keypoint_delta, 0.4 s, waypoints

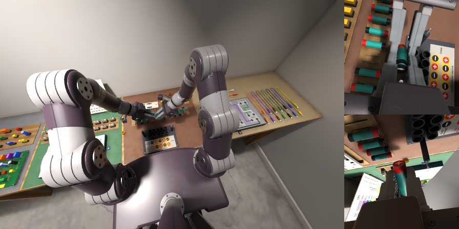R -88 608 361, -69 71 -16, 23 -1 -97, 17. L -118 589 354, 69 71 16, 23 0 -97, 17. Base. Camera 738, 0 85 52, 100 0 0

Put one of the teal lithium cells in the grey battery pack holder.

R501499500496501515503500485 L500500500499500504501500496 B500500500
